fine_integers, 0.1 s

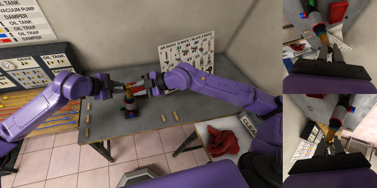R 464 -71 224, 37 70 -61, -87 2 -50, 28. L 483 -4 234, 35 -68 -65, 87 -3 50, 19. Base. Camera 122 -16 651, 59 -13 -80, -22 -98 0
46444,-7111,22446,-17302,14205,2162,2830,48260,-417,23374,17884,14153,-2043,1891,0,0,0

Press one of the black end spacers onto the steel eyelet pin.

46471,-7127,22422,-17304,14205,2170,2827,48259,-503,23348,17951,14173,-1966,3391,1,0,-4
